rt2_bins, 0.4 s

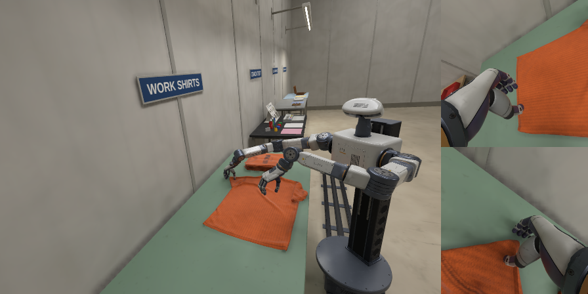R 624 -613 17, -4 6 -100, 61 -79 -7, 60, tips 15 9 125, 21 84 126, 4 84 125, -12 86 122, -27 83 111. L 642 -17 232, 0 0 -100, -87 49 0, 40, tips 15 -19 124, 21 -74 125, 4 -74 125, -13 -75 122, -27 -77 109. Base. Camera 1129 735 795, -30 -89 -33, -93 35 -11

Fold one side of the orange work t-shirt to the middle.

0 127 130 128 128 128 128 125 128 133 128 128 123 128 128 122 128 128 122 128 128 126 128 128 128 128 128 128 128 149 128 128 128 128 128 128 128 128 128 128 128 128 128 128 128 128 128 128
